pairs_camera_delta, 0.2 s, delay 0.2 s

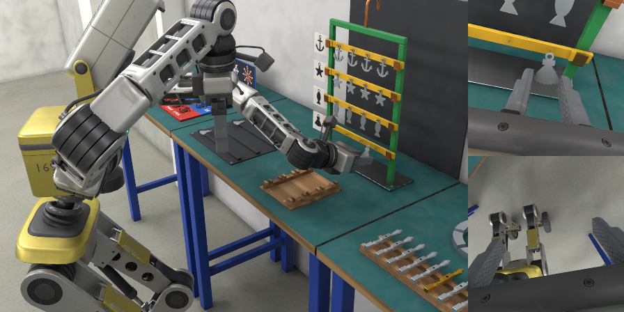R -23 -46 979, 5 88 46, 4 46 -89, 110. L 334 4 1390, 82 4 57, 52 37 -77, 32. Base. Camera 1530, -5 -89 -46

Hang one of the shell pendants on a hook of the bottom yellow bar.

R: position x=+0 y=+0 z=+0 | L: position x=+3 y=+0 z=+3 rotation rx=+1.7 ry=+0.3 rz=+0.4 grip=-5 | base forward=+0 left=+0 turn_left=+0.0
